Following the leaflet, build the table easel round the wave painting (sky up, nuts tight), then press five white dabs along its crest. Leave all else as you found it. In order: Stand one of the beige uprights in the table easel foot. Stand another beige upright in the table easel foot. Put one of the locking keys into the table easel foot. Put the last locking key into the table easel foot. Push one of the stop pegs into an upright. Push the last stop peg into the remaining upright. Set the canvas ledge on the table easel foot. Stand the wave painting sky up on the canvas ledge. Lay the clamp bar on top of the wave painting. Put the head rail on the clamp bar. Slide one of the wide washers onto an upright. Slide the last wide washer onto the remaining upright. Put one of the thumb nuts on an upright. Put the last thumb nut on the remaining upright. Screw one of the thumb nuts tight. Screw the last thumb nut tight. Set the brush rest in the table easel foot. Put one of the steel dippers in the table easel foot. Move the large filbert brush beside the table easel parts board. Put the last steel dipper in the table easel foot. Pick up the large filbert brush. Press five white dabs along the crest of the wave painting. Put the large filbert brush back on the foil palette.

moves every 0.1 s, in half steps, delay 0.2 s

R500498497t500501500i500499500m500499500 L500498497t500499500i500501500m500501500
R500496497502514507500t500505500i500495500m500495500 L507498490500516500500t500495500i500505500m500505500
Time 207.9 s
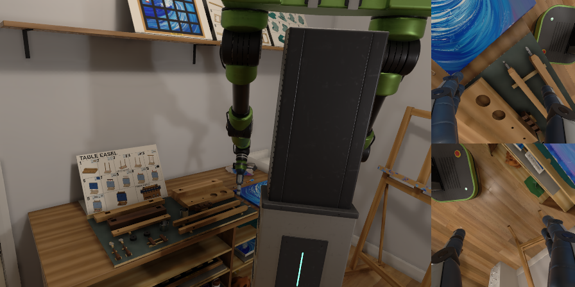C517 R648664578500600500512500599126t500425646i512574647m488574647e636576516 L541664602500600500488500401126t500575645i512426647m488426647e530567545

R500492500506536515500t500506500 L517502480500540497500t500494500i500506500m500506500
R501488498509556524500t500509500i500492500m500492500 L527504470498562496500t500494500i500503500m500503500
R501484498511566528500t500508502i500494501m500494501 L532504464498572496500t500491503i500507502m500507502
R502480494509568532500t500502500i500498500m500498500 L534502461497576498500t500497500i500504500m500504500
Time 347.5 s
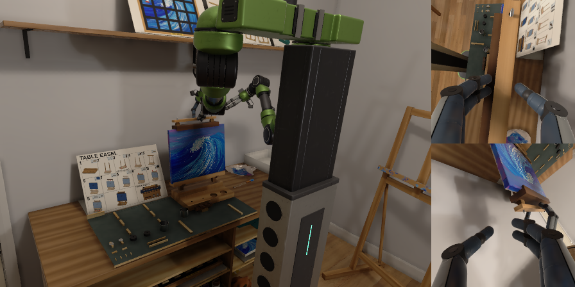C517 R522570668419558492488469406030t500475646i512523646m488523646e579586590 L480579637482592465438517577038t500528645i512473647m488473647e501546559

L528434419
L534442401498500499500
L527460420
L516480452
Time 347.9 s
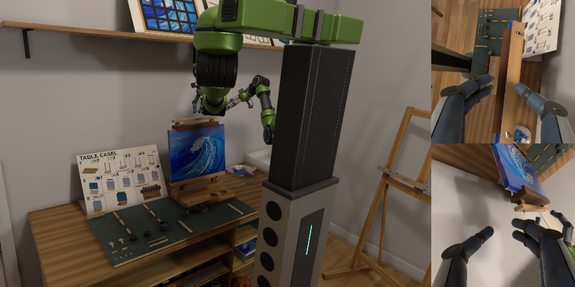C517 R522570668419558492488469406030t500475646i512523646m488523646e579586590 L483568629482592466438517577039t500528645i512473647m488473647e503553555

L504494481
hold
hold
hold
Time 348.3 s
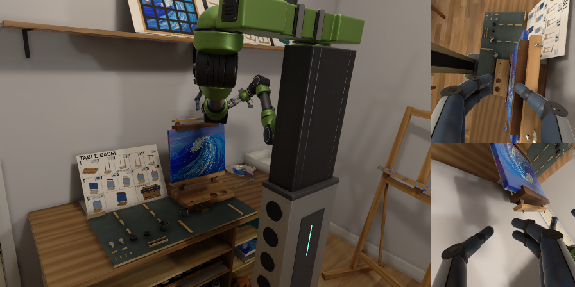C517 R522570668419558492488469406030t500475646i512523646m488523646e579586590 L486564621483592465438517577039t500528645i512473647m488473647e504556554

Lt500502501i500498500m500498501
Lt500514504i500487503m500487504
Lt500530504i500470503m500474503
Lt500538500i500464501m500461500
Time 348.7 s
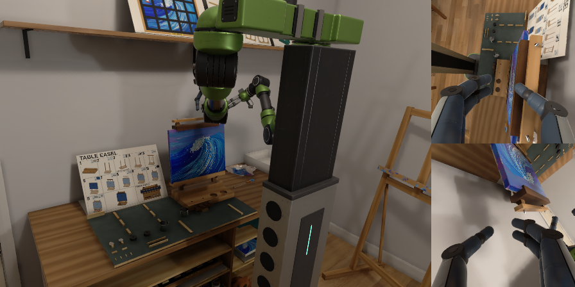C517 R522570668419558492488469406030t500475646i512523646m488523646e579586590 L486564621483592465438518577045t500532647i512470648m488470648e504555554

Lt500534497i500466497m500465497
L500498497t500521496i500478496
hold
hold
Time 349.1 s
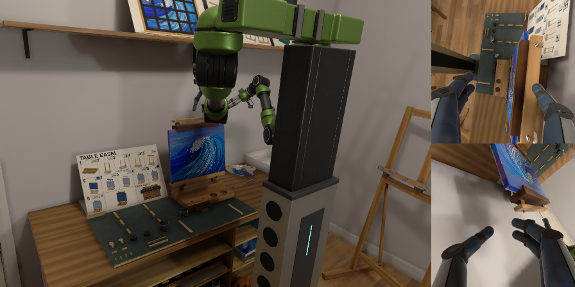C517 R522570668419558492488469406030t500475646i512523646m488523646e579586590 L486564621483592465438518577126t500572647i512430648m488430648e504555554

Lt500501499
L476506489506498505500t500495499i500505499m500504499
L432524477515496514500i500505500
L391540462523494519500t500493500i500505500m500504500
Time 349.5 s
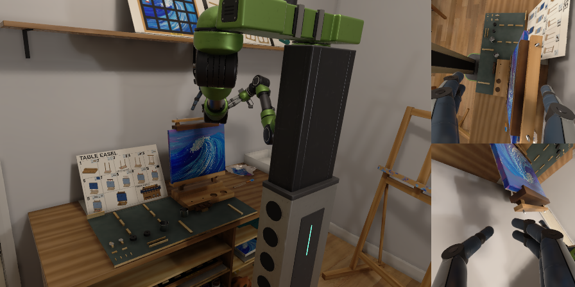C517 R522570668419558492488469406030t500475646i512523646m488523646e579586590 L485564621482592465438517577126t500574646i512427647m488428647e504556553

L371552449528494523500t500492502i500505501m500505501
L368558440529494524500t500497500i500502500m500503500
L374566434528494526500t500496500i500510500m500510500
L385576430527494527500t500491499i500510499m500510499
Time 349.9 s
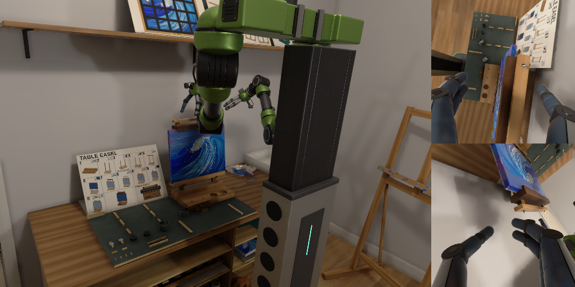C517 R521570668419558492488469406030t500475646i512523646m488523646e579586590 L463574614471594480434496575114t500565646i512434647m488435647e497570543

L399586425527494527500t500490499i500510499m500510499
L411598419525496526500t500490499i500510499m500510499
L423606416525498523500t500493500i500504500m500504500
L433612413525498523500t500491501i500508501m500507501
